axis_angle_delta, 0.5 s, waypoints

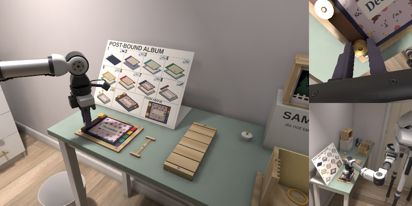R 643 112 39, -1 0 -100, -59 -80 1, 22. Base. Camera 131 -333 468, 83 29 -48, 34 -94 1

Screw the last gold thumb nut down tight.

position: 0.0 0.0 -0.2; rotation: -0.01 0.00 -1.00 65.2; gripper: 0.0
base: 0.0 0.0 0.0
